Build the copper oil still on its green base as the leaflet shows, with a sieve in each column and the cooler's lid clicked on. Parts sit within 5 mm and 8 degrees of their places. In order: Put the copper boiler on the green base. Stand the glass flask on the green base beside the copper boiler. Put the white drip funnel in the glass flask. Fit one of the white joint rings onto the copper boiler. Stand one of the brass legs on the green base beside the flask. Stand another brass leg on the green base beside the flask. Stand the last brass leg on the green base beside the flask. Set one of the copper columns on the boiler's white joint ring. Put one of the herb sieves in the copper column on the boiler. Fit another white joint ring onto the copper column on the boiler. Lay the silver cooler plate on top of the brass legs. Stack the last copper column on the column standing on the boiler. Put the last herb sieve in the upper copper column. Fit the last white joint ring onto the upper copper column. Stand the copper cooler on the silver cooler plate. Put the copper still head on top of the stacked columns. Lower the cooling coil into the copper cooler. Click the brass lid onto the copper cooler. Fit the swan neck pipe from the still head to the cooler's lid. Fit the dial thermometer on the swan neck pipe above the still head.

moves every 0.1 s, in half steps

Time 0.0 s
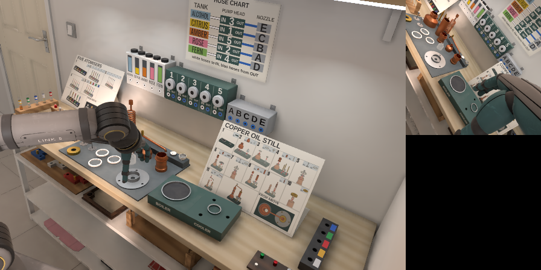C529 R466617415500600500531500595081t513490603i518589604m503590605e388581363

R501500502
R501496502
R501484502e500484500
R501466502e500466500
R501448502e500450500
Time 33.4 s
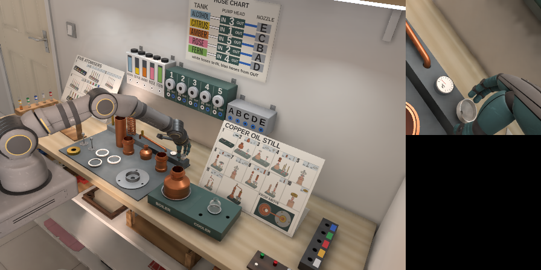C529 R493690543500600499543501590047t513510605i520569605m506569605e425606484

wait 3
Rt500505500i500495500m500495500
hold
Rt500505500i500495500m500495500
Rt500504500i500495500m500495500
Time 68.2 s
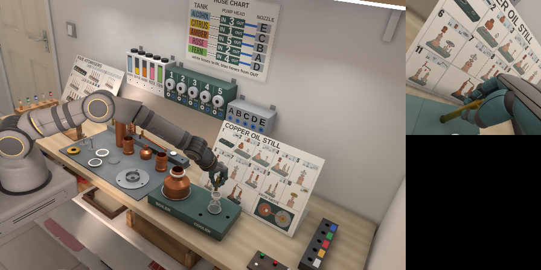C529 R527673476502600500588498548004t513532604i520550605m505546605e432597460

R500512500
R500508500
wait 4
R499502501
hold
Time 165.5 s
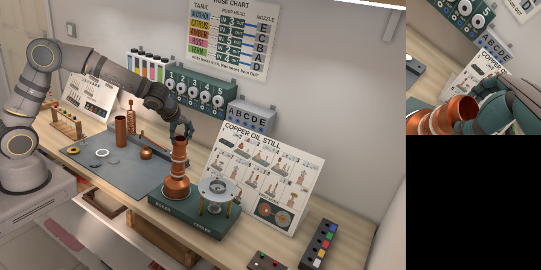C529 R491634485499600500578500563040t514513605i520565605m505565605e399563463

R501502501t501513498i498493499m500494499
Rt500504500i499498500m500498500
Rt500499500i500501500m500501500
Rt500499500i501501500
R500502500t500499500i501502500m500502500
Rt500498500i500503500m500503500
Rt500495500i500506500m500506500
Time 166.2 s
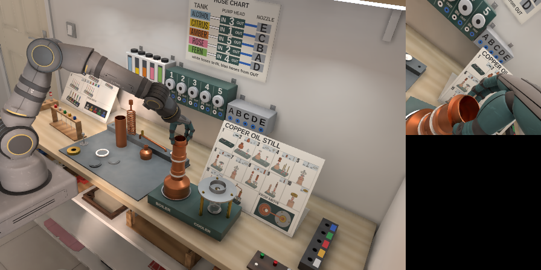C529 R491634485499600500578501563045t514510605i521567605m505567606e399563463

Rt500494500i500506500m500507500
Rt499496500m500505500
Ri499502500
hold
hold
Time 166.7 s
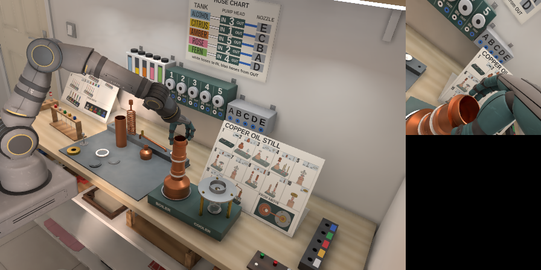C529 R491634485499600500578501563057t513505605i520573606m505574606e399563463

R501474501t500503500i500495500m500494500
R498452506500498500500t500509500i500489500m500489500
R486450519500492500500t500509500i500489500m500488500
R468470539500484500500t500509500i500496500m500494500
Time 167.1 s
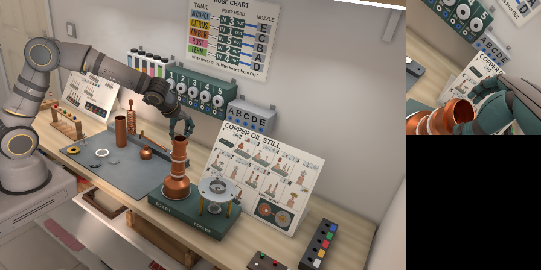C529 R491629486500600500577501564041t513511605i520565606m505565606e397562462

R443510567500472500500t500504500i500498500
R422544591500460500500t500503499i500496499m500497499
R402564611500452500500i500497500m500498500
R390570619500446500500t500502500i500498500
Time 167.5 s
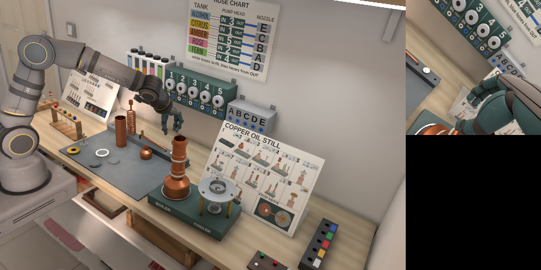C529 R480633498500600500564500577033t513516604i520561605m505561605e393560462

R379566625500444500500t500508499i500497500m500496499
R372558624500442500500t500501500i500499500m500499500
R364550623500442500500t500501500
R363546619500440500500m500502500
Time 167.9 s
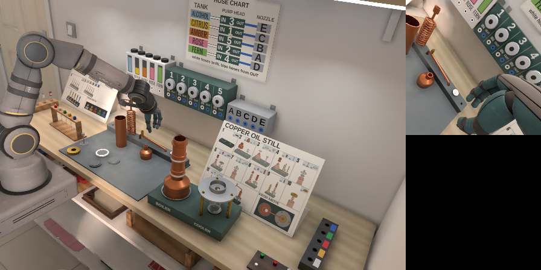C529 R460643518500600499537500593028t513519604i520559605m505559605e391560463

R360546616501440501500m500501500
R357548614501440501500
R355552609501442501500
R353558602500442500500e496518550
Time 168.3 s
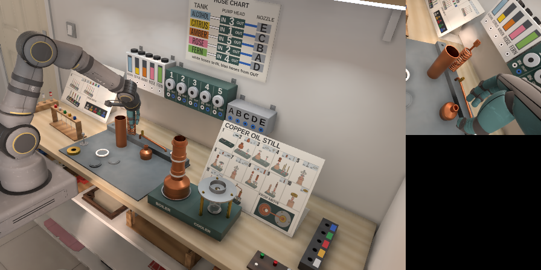C529 R438651536501600500506500600029t513519604i520560605m505560605e390561468

R352564598500442500500e496524558
R351568593500442500500
R350568588500444503500
R347566586501444501500
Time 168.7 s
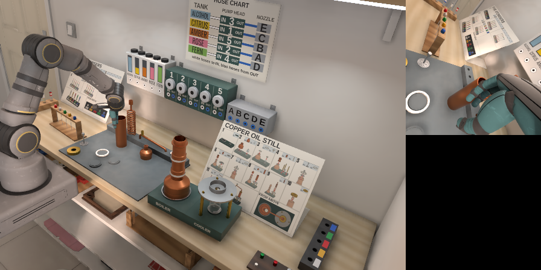C529 R417660550501600499478501598029t513519604i520560605m505560605e389565477

R342564582501442501500
R340558578501442501500
R341556571501444501500
R351554563501448501500
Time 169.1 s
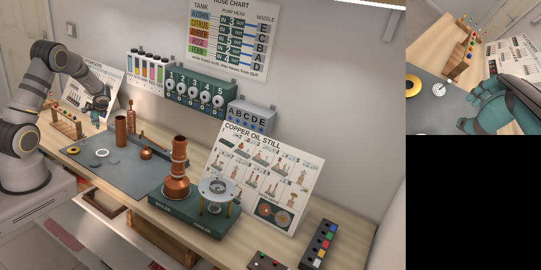C529 R389671564501600499445501584029t513519604i520560605m505560605e388572488

R382558548501460501500
R418558532500472500500
R457544515500484500500e489534533
R481524507
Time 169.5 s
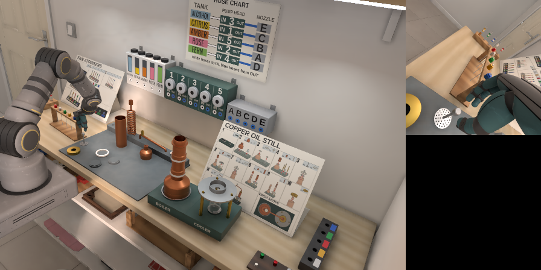C529 R374680571501600499431501572029t513519604i520560605m505560605e386580497

hold
hold
hold
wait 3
R504498498
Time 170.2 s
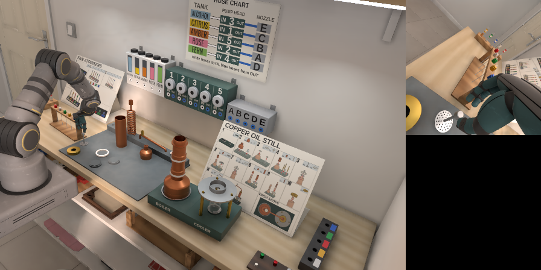C529 R373681571501600500430501571029t513519604i520560605m505560605e385581498

hold
hold
R501498499
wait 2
R500512500
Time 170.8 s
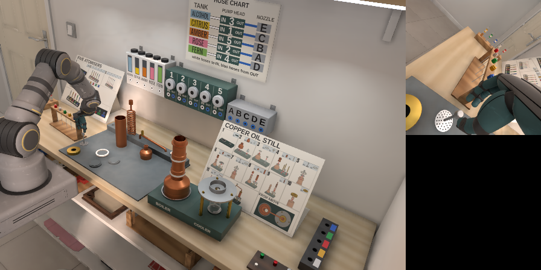C529 R373681571501600500430501571029t513519604i520560605m505560605e385581498

R500524500501500501500
R500534500
R503534500501502501500
R503526500
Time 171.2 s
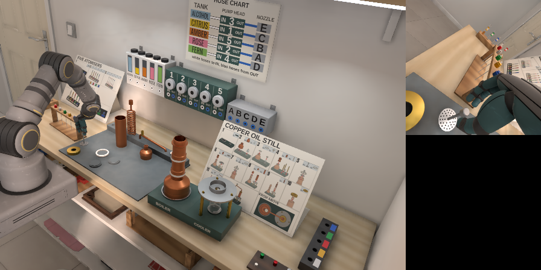C529 R373686571500600500430500572029t513519604i520560605m505560605e387583499

hold
hold
R501500499
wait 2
Rt500505500i500495500m500495500
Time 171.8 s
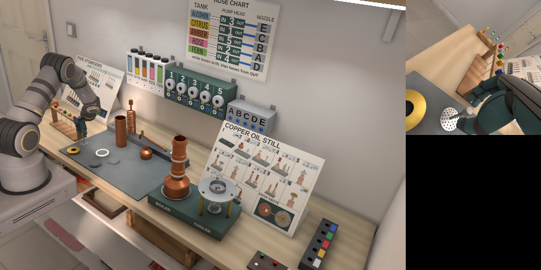C529 R373687571500600500430500572029t513519604i520560605m505560605e387584500

hold
Rt500505500i500495500m500495500
Rt500504500i500495500m500495500
Rt500504500i500495500m500495500
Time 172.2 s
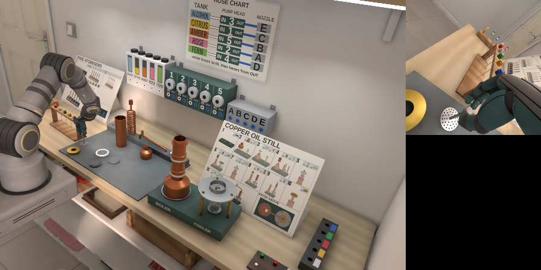C529 R373687571500600500430500572018t513524604i520554605m505554605e387584500

Rt500504500i500494500m500495500
Rt500504500i500494500m500495500
Rt499504500i500494500m500495500
Rt499504500i500494500m500495500
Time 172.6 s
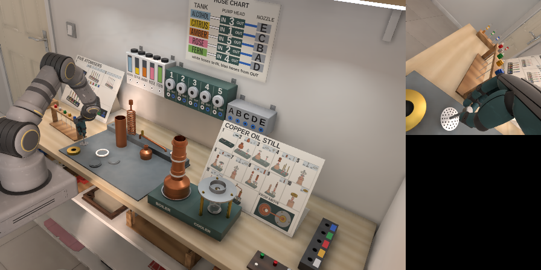C529 R373687571500600500430500572009t513527605i520548606m505549605e387584500

Rt500502499i500497499m500499499
Rt501506498m500498498
Rt501510497i499497498m500496498
Rt501512496i499496498m500495498
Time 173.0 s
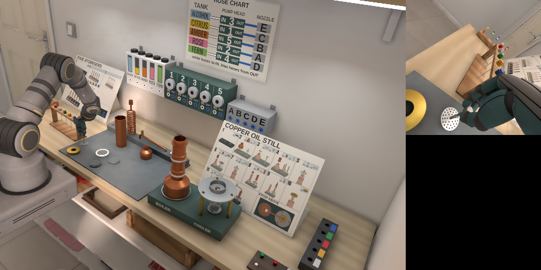C529 R373687571500600500430500572006t513529604i520546605m506548605e387584500

hold
Ri498495498m499494497
hold
hold
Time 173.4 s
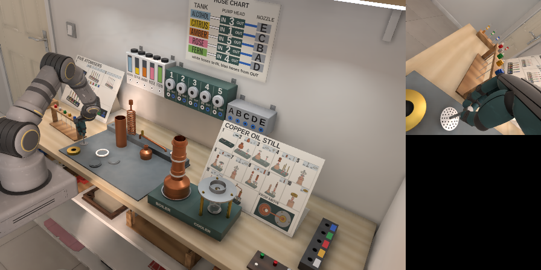C529 R373687571500600500430500572005t513530604i520546605m505548605e387584500

R503472500
R507446498
R524426491500506500500
R547420480499516501500
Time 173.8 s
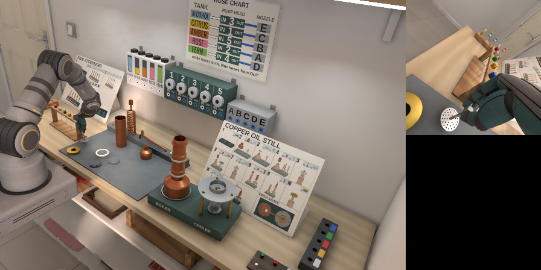C529 R374681571500600500431500572005t513530604i520546605m505548605e386581497

R586424464500528500500
R617428449500538500500
R638430438500546500500
R646430432499548501500
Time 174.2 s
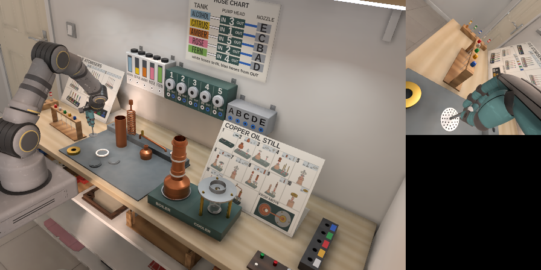C529 R389670564500600501445500583005t513530604i520546605m505548605e388571487

R647428427499550501500e501454429
R644424425499550501500e494458431
R640420421500548500500
R638416419499548499500
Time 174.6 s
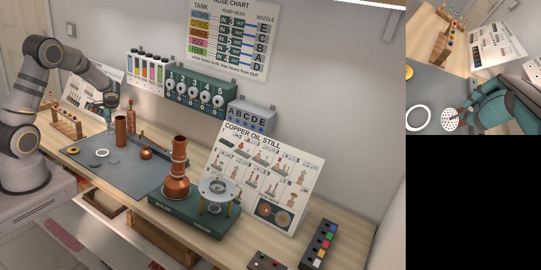C529 R412658553500600501469499595005t513530604i520546605m505548605e389564476

R634414415499548499500
R634414413497548500500
R631414410499548501500
R630414407500548500500
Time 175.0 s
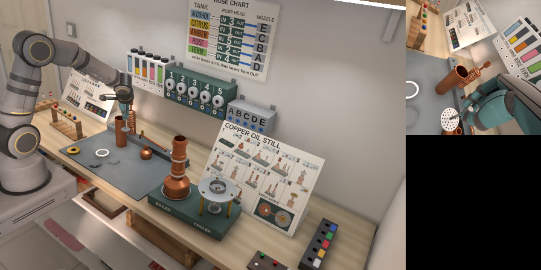C529 R433644539500600500495500600005t513530604i520546605m505548605e387560467

R627416404500548500500
R626418400499548499500
R623420398499550499500
R623422395499550499500
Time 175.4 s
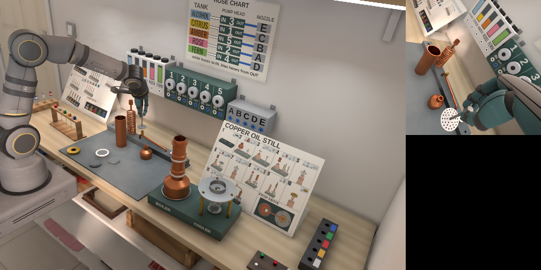C529 R453631524500600500521500598005t513530604i520546605m505548605e387558461

R621424391500550500500
R619426387500550500500
R618428382500550500500
R613434381499550499500
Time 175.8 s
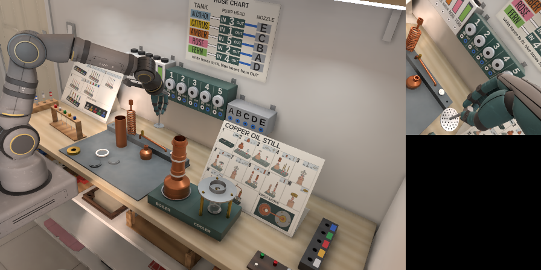C529 R472619506500600500547500588005t513530604i520546605m505548605e389559458

R605446385499548499500
R593464392499544499500
R573492415500534500500
R550516440500524500500
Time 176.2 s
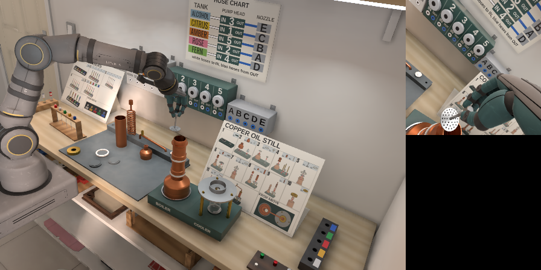C529 R487613489500600500567500574005t513530604i520546605m505548605e394560459

R529522467
R515516484
Rt499510497
hold
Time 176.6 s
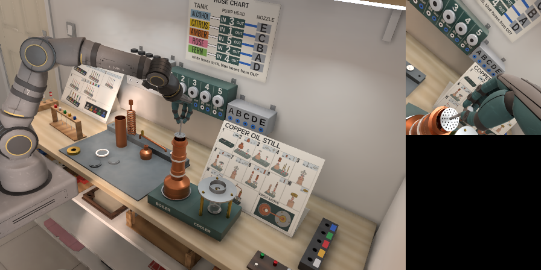C529 R491616485500600500571500570005t513530604i520546605m505548605e397561459

hold
hold
hold
R499500501
hold
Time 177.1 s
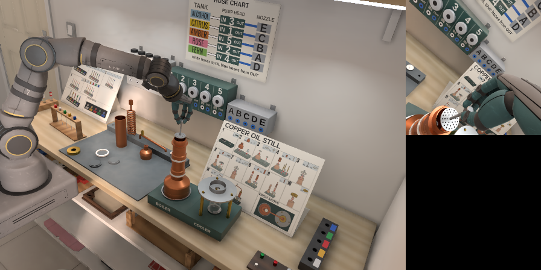C529 R491616485500600500571500570005t512529604i520546605m505548605e397561459

hold
R500500503
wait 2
R501502501
R501506501
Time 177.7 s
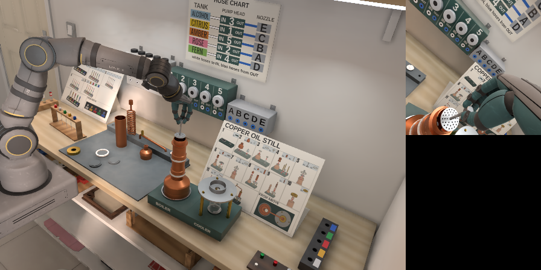C529 R491616485500600500571500570005t512529604i520546605m505548605e397561459

R501510501503500500500
R501512501
R500514500
R500514500
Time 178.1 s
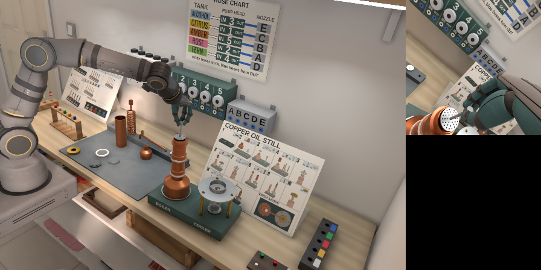C529 R491618485500600501571499570005t512529604i520546605m505548605e397561459

R499514501
R501514501
R501514501
R500516500
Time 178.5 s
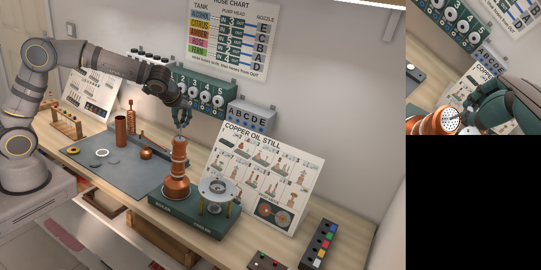C529 R491620485500600501571499570005t512529604i520546605m505548605e397561459

R500516500
R500516500
R501514501
R501514501
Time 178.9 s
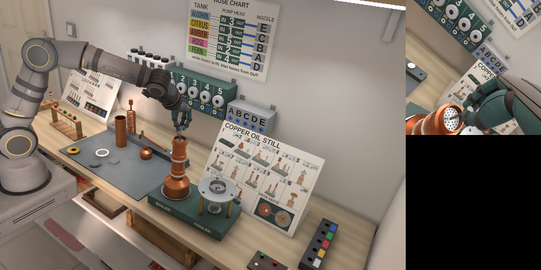C529 R491623485500600501571499570005t512529604i520546605m505548605e397562460

R501514501t501510497m500494497
R500516500
R500516500e501502508
R500516500
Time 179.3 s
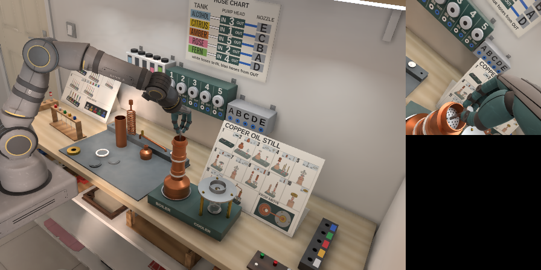C529 R491625485500600501571499570005t513529604i520546605m505548605e398562460

R500514503
R500514500
R500514500
R500514500
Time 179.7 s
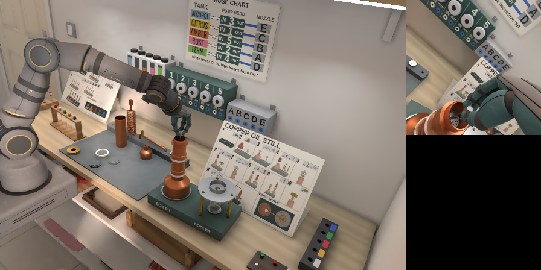C529 R491627485500600501571499570005t513529604i520546605m505548605e398562461

R501514501
R501516501
hold
R500508500
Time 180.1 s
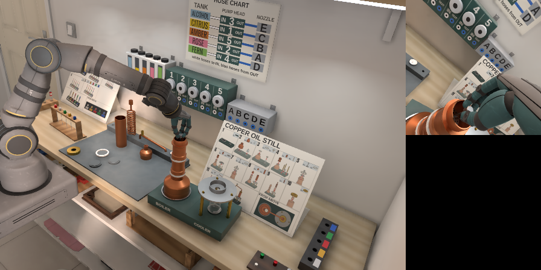C529 R491630485500600501571499570005t513529604i520546605m505548605e399562461

hold
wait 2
Rt500505499i500498500m500497499
Rt499500500i500499500m500499500
Rt500499500i500501500m500501500
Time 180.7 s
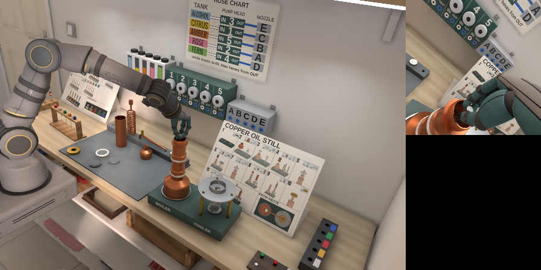C529 R491630485500600501571499570006t513529604i520546606m505548605e399562461

Rt500499500i500502500m500502500
Rt500498500i500503500m500503500
Rt500497500i500503500m500503500
Rt500492500i500511500m500509500
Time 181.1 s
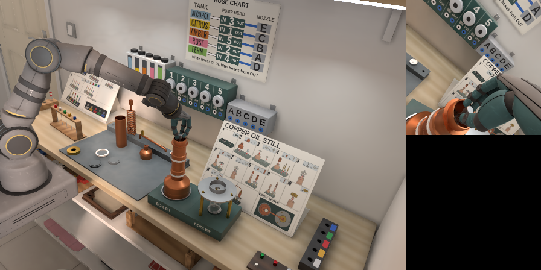C529 R491630485500600501571499570011t513526605i520549606m505551605e399562461

hold
Rt500495500
hold
hold
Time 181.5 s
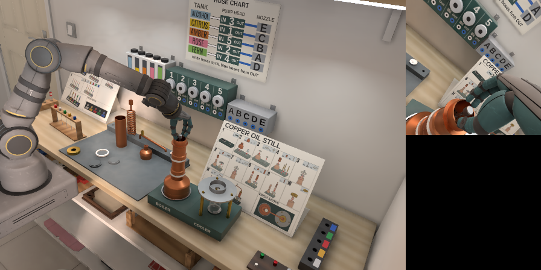C529 R491630485500600501571499570027t513519605i520559606m505559605e399563461

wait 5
R484498512500492500500t500496500i500504500m500505500
R466500526499484499500t500490500i500510500m500510500
R439526548499470499500t500485500i500515500m500515500
R417560563500458500500t500482500i500518500m500517500
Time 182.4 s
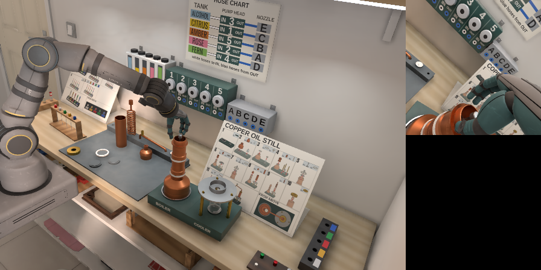C529 R486631489501600501566499575044t512512605i520568606m505568605e397561460

R397588577499448501500t500486500m500513500
R383600586499442501500m500508500
R372598593499436501500
R366592597500434500500
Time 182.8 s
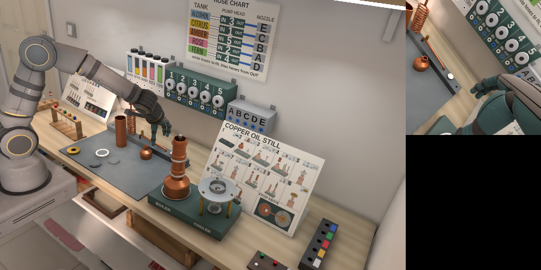C529 R469645502500600500541500591071t512498605i520580606m505581606e395561461

R360586601500430500500
R359582602500430500500
R360584601500430500500
R363590600499432501500
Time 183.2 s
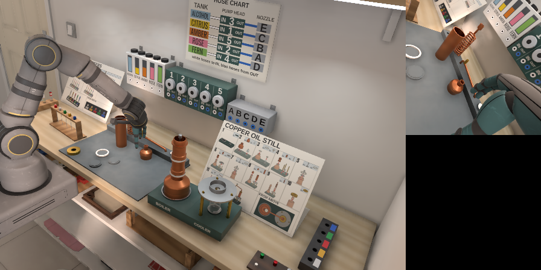C529 R447659518501600500504500600071t512497605i520580606m505581606e395562465

R366594597500432503500e521534567
R366596597500434503500
R364594599501432501500
R362588599500432500500
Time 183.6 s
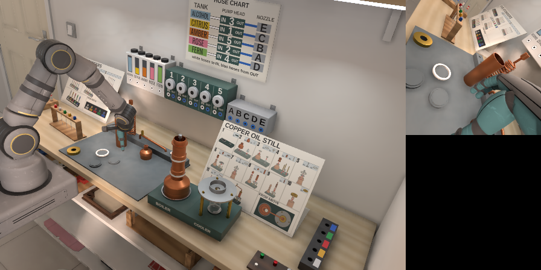C529 R426674533500600500468500595071t512497605i520580606m505581606e399568476

R362582599500432500500
R370576593500436500500
R397572574501450501500
R428568551501464501500
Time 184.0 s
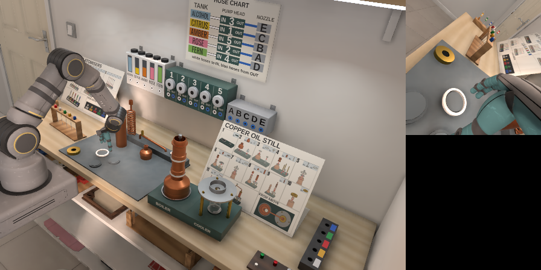C529 R406687548500600499437501578071t512497605i520580606m505581606e400578489

R461550526
hold
R495510503
hold
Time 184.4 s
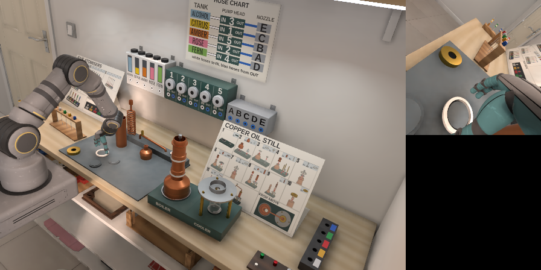C529 R400693552500600499430500572071t512497605i520580606m505581606e401583493

hold
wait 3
R503498497
hold
hold
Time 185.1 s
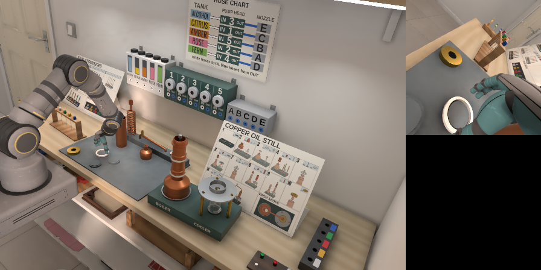C529 R401693551500600500431500572071t512497605i520580606m505581606e401583493

hold
hold
R500522500
R500540500501498499500
R500540500
